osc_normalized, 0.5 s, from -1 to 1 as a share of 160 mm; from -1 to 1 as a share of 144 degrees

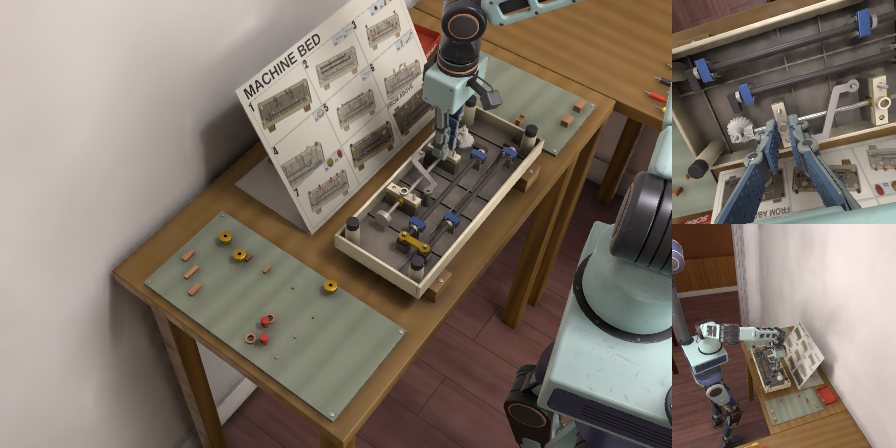R 367 -274 90, 0 0 -100, 25 97 0, 14. Base. Camera 160 663 1093, 25 -56 -79, -92 -40 -1

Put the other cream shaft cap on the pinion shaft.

[0.000, 0.002, -0.003, -0.002, 0.000, 0.000, 0.58, 0.000, 0.000, 0.000]
